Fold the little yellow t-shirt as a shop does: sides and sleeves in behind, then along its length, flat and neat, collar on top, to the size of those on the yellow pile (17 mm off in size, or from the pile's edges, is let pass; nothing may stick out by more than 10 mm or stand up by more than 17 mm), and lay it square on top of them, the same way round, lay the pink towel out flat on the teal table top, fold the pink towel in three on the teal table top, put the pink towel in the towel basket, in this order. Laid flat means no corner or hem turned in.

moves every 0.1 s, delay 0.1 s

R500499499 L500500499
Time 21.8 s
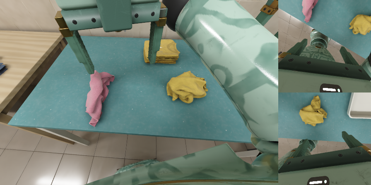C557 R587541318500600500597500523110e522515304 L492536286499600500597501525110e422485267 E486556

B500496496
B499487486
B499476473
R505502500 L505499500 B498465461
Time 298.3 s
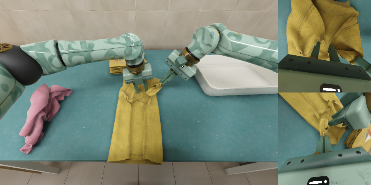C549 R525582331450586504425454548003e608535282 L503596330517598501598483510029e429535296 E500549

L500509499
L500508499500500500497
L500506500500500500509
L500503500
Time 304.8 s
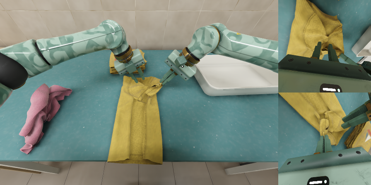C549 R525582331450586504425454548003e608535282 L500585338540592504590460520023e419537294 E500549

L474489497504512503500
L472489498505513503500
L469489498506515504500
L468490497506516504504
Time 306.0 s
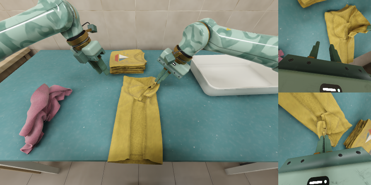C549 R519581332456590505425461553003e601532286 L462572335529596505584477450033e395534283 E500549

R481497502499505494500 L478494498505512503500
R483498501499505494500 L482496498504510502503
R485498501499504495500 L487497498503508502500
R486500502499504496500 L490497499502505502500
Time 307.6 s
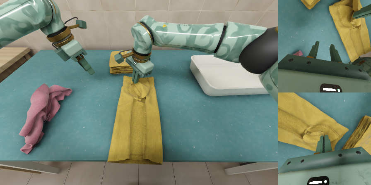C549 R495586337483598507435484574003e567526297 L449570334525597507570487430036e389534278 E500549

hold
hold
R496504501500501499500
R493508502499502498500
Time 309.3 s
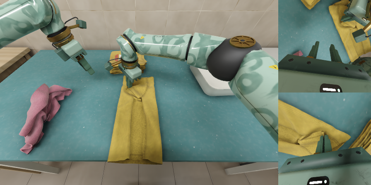C549 R488596340493600505439492579003e551531297 L449570334525597507570487430036e389534278 E500549

R502502497
R502503497501500501500
R501504497502500501500
R501503497502500501500
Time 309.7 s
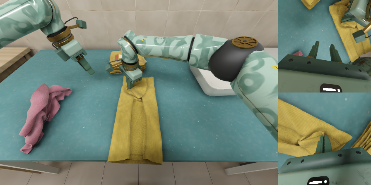C549 R489598339492600506439491579003e553532297 L449570334525597507570487430036e389534278 E500549

R500502498502500501510
R499500500503500502500
R498499503504501502513
R497498505504501501500
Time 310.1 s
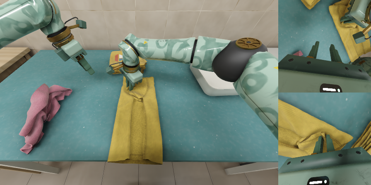C549 R488599339490599510440486578025e555532297 L449570334525597507570487430036e389534278 E500549

R496498505503500501500
R495498506
R495499505
R495500505
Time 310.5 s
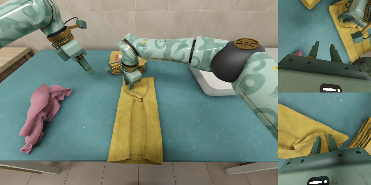C549 R486598341489599513440483578026e554533297 L449570334525597507570487430036e389534278 E500549

R496500505
R497500504
R497500504
R497500503 L501499500500501500500
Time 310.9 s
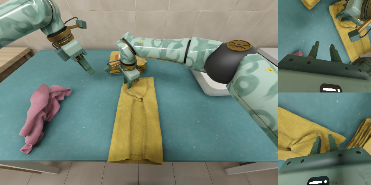C549 R485599344489599513440483578026e551533297 L449570334525597507570487430036e389534278 E500549

R498498502 L502500500500502500500
R500494501 L504500501501504501500
R501489501500500500503 L505501502501506501500
R502483500 L507501502501508501500
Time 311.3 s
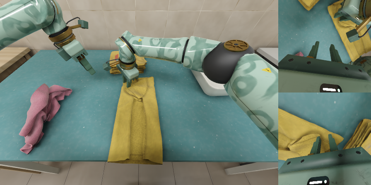C549 R484597345489599513440483578026e549533297 L450570335524597506567488427036e390534279 E500549

R503479500 L508502503502509501503
R505478500 L510502503502510502500
R506480500500500500504 L511502504502511502504
R509485500499502500500 L511503504502512502500
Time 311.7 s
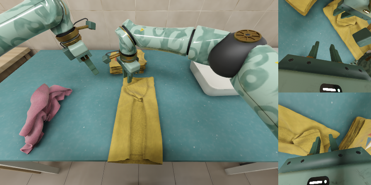C549 R486589345489599513440483578033e551529297 L454571336523597505556491418036e393535281 E500549

R512488501499505501503 L511503504502512502500
R518490501498509501500 L512503504502512502500
R524490501496512501503 L512502505502513502500
R529490502495515502500 L511502504502513502500
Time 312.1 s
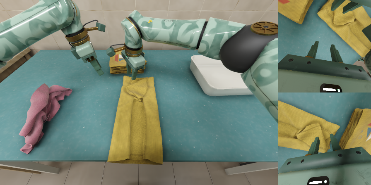C549 R492584346489599512448484584039e555525297 L459573339521598503540494408040e398536285 E500549

R530491502494517502503 L511503504503512502503
R531492502494518502500 L510503504503511502500
R531493502494519502500 L509502504502510502500
R529494501495517502500 L509501503501509502500
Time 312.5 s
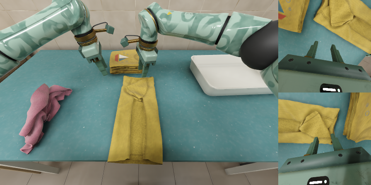C549 R505580347488599506472490596042e566523296 L463574341519598502523498403043e404537288 E500549

R526495501495515502503 L507501502501508501500
R521496501496512501500 L506501501501507501500
R515498500497509500500 L504501501501505501500
R508499500498505500500
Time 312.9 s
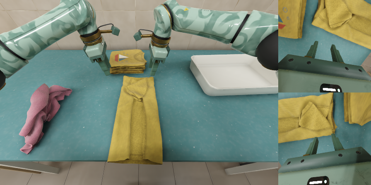C549 R515579348486599503493496600045e574523295 L466575342517599501511499401043e408538290 E500549

R503499500
R500499499
hold
L501499500
R500501502 L504502505500501500500
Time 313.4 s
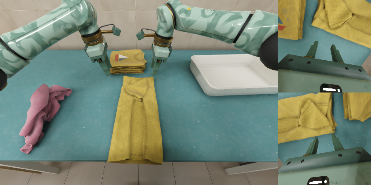C549 R517579348486599502496498600045e575523295 L467575342517599501510500401043e408538290 E500549

R500503505 L508505510
R500506508500501500500 L512508514500502501500
R500507509499501500497 L515510516501503501497
R500509510499501500500 L517512518501503501500
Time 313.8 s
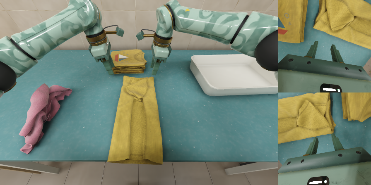C549 R517580350486599502496498600045e573524296 L470577346516599501508499400043e414539292 E500549

R500510510 L517514519501503501500
R500510509500501500500 L516515518501503501500
R500510508500501501500 L515515516501503501500
R500510506500501501500 L511514512
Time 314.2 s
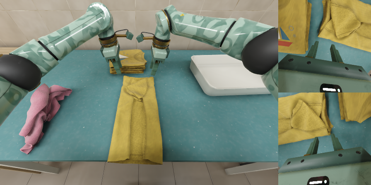C549 R517584354486599500497499600042e568527297 L477583354515599500503500400040e427541296 E500549

R499511504500501500500 L508513508501501500497
R499512502 L504514504
R500513501 L502515501
R499514500 L502515500
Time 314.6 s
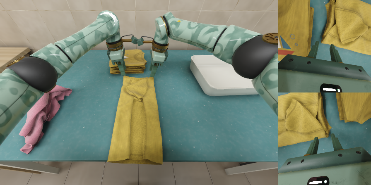C549 R517590356486599500499500600042e566531297 L480590358514599500501500400037e434543296 E500549

R499515500 L501515500
R499515500 L501515500
R499514500 L500513500
R499510499 L500510499
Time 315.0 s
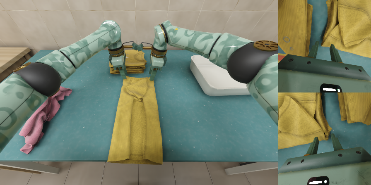C549 R516596357486599500499500600042e565534298 L481596358514599500501500400037e435547296 E500549

R500506499 L500506500
R500503499
hold
L500499499
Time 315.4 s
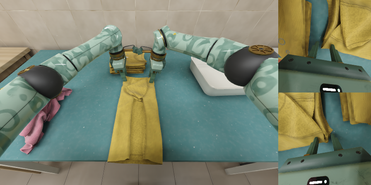C549 R516600357486599500499500600042e565536298 L481600358514599500501500400037e435549296 E500549

hold
hold
R500499499500500500489 L500499499500500500491
R500499499500500500478 L500499498500500500482
R500499498
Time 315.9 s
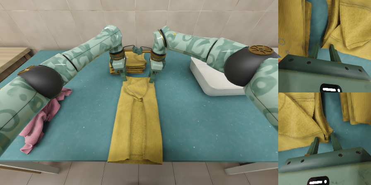C549 R516600357486599500499500600030e565536298 L481600358514599501501500400028e435549296 E500549

R500499498500500500490 L500500498500500500490
R500499498 L500500497
R500499498500500500495 L500499497500500500495
R500499498500500500495 L500499498
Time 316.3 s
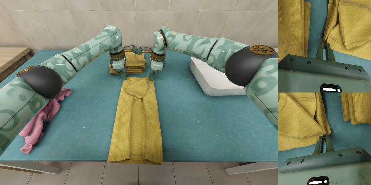C549 R516600356486599500499500600009e565536298 L481600357514599501501500400009e434549296 E500549

L500499498
R500500499
hold
hold
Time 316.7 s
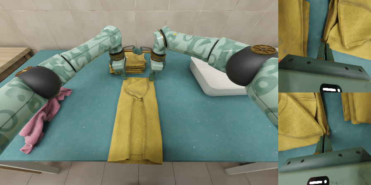C549 R516600356486599500499500600005e566536298 L481600357514599500501500400004e434549296 E500549

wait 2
R500497498501500500500 L500497498
R500494497 L500494497501500500500
R500491496502500500500 L500491496502500501500
R500489494502500500490 L500489495502500501500
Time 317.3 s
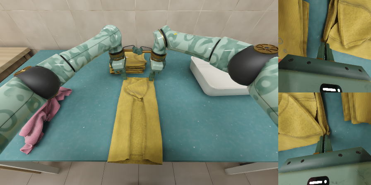C549 R516599355486599501499499600005e567535297 L481599356514599501501501400004e433549296 E500549

R500488493502500500500 L500489494502500500500
R501488493502500500500 L500489493503500500500
R500489491503500500500 L500488490503500500500
R500488489504500500500 L500487488503500500500
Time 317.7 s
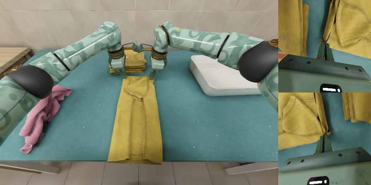C549 R516594353486599504499495600004e572532297 L481594354514599505501505400004e428548295 E500549

R500487487504500500500 L500487487504500500500
R500488486503500500500 L499488487504500500500
R500489486504500500500 L499490486504500500500
R500491486504500500500 L500491486504500500500
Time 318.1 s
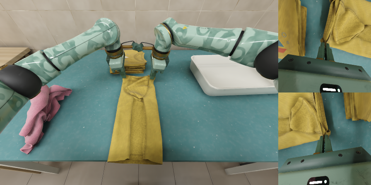C549 R516589348486598510499490599004e579529295 L481589349514598511502511401004e421547294 E500549

R500492485504500500500 L500492485504500500500
R500493485505500500500 L500494484504500500500
R500495484505500500500 L500495483505500500500
R500496484505500500500e511492495 L500495484505500500500
